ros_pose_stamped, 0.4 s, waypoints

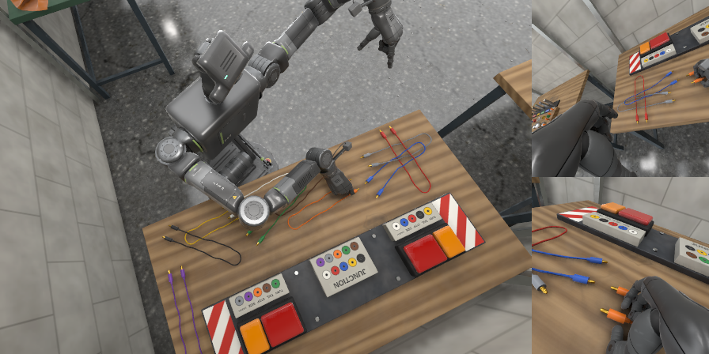R 546 160 821, 12 37 -92, 95 -31 0, 15, tips 17 26 106, 17 68 108, 6 43 74, -10 40 66, -21 39 60. L 356 452 1136, 0 0 -100, -100 0 0, 72, tips 15 12 123, 15 -106 124, 6 -44 75, -10 -40 66, -21 -39 59. Base. Camera 517 -243 1781, -23 21 -95, 75 66 -4
right_pose: {position: {x: 0.5464, y: 0.1599, z: 0.8207}, orientation: {x: -0.792, y: -0.577, z: -0.161, w: 0.118}}
right_gripper: {position: 0.0148}
right_thumb: {thumb_x: 0.0170, thumb_y: 0.0258, thumb_z: 0.1065}
right_index: {index_x: 0.0171, index_y: 0.0681, index_z: 0.1077}
right_middle: {middle_x: 0.0060, middle_y: 0.0432, middle_z: 0.0738}
right_ring: {ring_x: -0.0100, ring_y: 0.0401, ring_z: 0.0662}
right_little: {little_x: -0.0209, little_y: 0.0391, little_z: 0.0596}
left_pose: {position: {x: 0.3560, y: 0.4522, z: 1.1364}, orientation: {x: 0.707, y: -0.707, z: 0.000, w: 0.001}}
left_gripper: {position: 0.0718}
left_thumb: {thumb_x: 0.0151, thumb_y: 0.0123, thumb_z: 0.1230}
left_index: {index_x: 0.0155, index_y: -0.1055, index_z: 0.1238}
left_middle: {middle_x: 0.0061, middle_y: -0.0435, middle_z: 0.0745}
left_ring: {ring_x: -0.0097, ring_y: -0.0401, ring_z: 0.0662}
left_little: {little_x: -0.0211, little_y: -0.0387, little_z: 0.0594}
base: {forward: 0.0000, left: 0.0000, turn_left: 0.000}

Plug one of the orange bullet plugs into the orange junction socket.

right_pose: {position: {x: 0.5466, y: 0.1600, z: 0.8135}, orientation: {x: -0.792, y: -0.577, z: -0.161, w: 0.118}}
right_gripper: {position: 0.0151}
right_thumb: {thumb_x: 0.0166, thumb_y: 0.0255, thumb_z: 0.1064}
right_index: {index_x: 0.0168, index_y: 0.0683, index_z: 0.1073}
right_middle: {middle_x: 0.0060, middle_y: 0.0432, middle_z: 0.0739}
right_little: {little_x: -0.0206, little_y: 0.0391, little_z: 0.0598}
left_pose: {position: {x: 0.3552, y: 0.4522, z: 1.1368}, orientation: {x: 0.707, y: -0.707, z: 0.000, w: 0.001}}
left_thumb: {thumb_x: 0.0150, thumb_y: 0.0120, thumb_z: 0.1231}
left_index: {index_x: 0.0157, index_y: -0.1056, index_z: 0.1242}
left_middle: {middle_x: 0.0061, middle_y: -0.0435, middle_z: 0.0738}
left_ring: {ring_x: -0.0098, ring_y: -0.0402, ring_z: 0.0662}
left_little: {little_x: -0.0209, little_y: -0.0387, little_z: 0.0593}
